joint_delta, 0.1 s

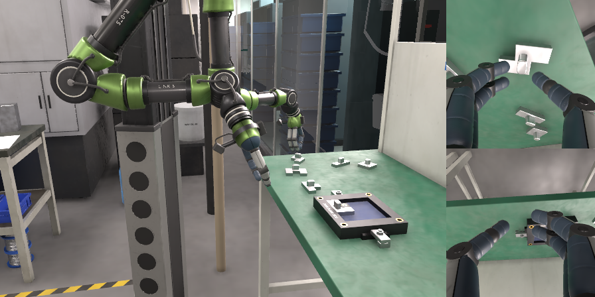R joints -14 -50 141 -41 -71 -80, 258 -242 212, 35 12 -93, -32 95 0, 28, tips 0 -23 146, 12 22 146, -12 22 146. L joints 49 -6 93 -1 -50 -161, 360 507 64, 12 -15 -98, 44 89 -8, 29, tips 0 24 145, 12 -22 147, -12 -22 147. Torso joints 841. Base. Camera 310 -1100 549, -17 94 -29, 99 17 -2

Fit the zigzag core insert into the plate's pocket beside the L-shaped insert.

R500500500500500500501t500500500i500500500m500500500 L497500499497501504499t500501500i500501500m500501500 B500500500
